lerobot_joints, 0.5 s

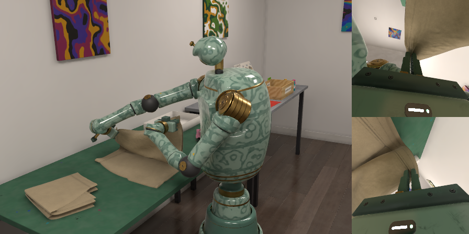R joints 82 13 -108 23 104 -136 27, 560 -433 140, -34 -83 -44, 72 -54 44, 7. L joints 37 -8 -56 90 -102 80 -87, 234 -231 244, -62 -78 -2, 78 -62 -1, 4. Torso joints 341. Base. Camera 443 1526 764, -11 -96 -27, -99 13 -3
{"right_j1.pos": 82.0, "right_j2.pos": 12.5, "right_j3.pos": -107.9, "right_j4.pos": 23.5, "right_j5.pos": 103.5, "right_j6.pos": -136.3, "right_j7.pos": 26.6, "right_grip.pos": 6, "left_j1.pos": 36.6, "left_j2.pos": -8.1, "left_j3.pos": -56.5, "left_j4.pos": 90.5, "left_j5.pos": -102.1, "left_j6.pos": 80.3, "left_j7.pos": -87.4, "left_grip.pos": 4, "t1.pos": 341.0, "forward.pos": 0.0, "left.pos": 0.0, "turn_left.pos": 0.0}

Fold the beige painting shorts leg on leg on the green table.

{"right_j1.pos": 82.0, "right_j2.pos": 12.6, "right_j3.pos": -107.9, "right_j4.pos": 23.5, "right_j5.pos": 103.5, "right_j6.pos": -136.4, "right_j7.pos": 26.6, "right_grip.pos": 7, "left_j1.pos": 37.7, "left_j2.pos": -9.2, "left_j3.pos": -55.8, "left_j4.pos": 91.8, "left_j5.pos": -102.0, "left_j6.pos": 79.8, "left_j7.pos": -84.6, "left_grip.pos": 0, "t1.pos": 341.0, "forward.pos": 0.0, "left.pos": 0.0, "turn_left.pos": 0.0}
